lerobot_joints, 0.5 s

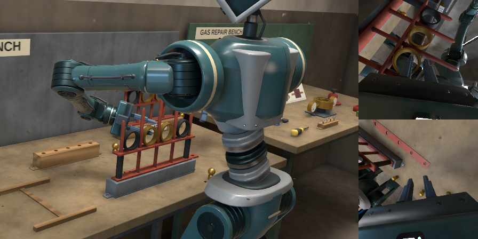R joints 64 69 -75 90 -74 83 -26, 413 -344 154, -18 39 -90, 65 -65 -41, 26. L joints 80 31 -115 83 -11 77 -19, 334 32 201, -71 -67 -19, -2 -26 97, 26. Torso joints 435. Base. Camera -728 1134 700, 62 -73 -29, -73 -67 12
{"right_j1.pos": 63.6, "right_j2.pos": 69.1, "right_j3.pos": -75.3, "right_j4.pos": 90.4, "right_j5.pos": -73.8, "right_j6.pos": 82.5, "right_j7.pos": -26.2, "right_grip.pos": 24, "left_j1.pos": 80.2, "left_j2.pos": 31.0, "left_j3.pos": -114.8, "left_j4.pos": 83.0, "left_j5.pos": -11.0, "left_j6.pos": 76.8, "left_j7.pos": -18.8, "left_grip.pos": 24, "t1.pos": 434.6, "forward.pos": 0.0, "left.pos": 0.0, "turn_left.pos": 0.0}

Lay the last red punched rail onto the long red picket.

{"right_j1.pos": 61.0, "right_j2.pos": 63.3, "right_j3.pos": -77.4, "right_j4.pos": 99.5, "right_j5.pos": -84.7, "right_j6.pos": 74.4, "right_j7.pos": -27.3, "right_grip.pos": 48, "left_j1.pos": 82.3, "left_j2.pos": 32.3, "left_j3.pos": -115.1, "left_j4.pos": 74.0, "left_j5.pos": -10.7, "left_j6.pos": 87.3, "left_j7.pos": -20.2, "left_grip.pos": 24, "t1.pos": 434.1, "forward.pos": -0.1, "left.pos": -0.2, "turn_left.pos": 0.0}
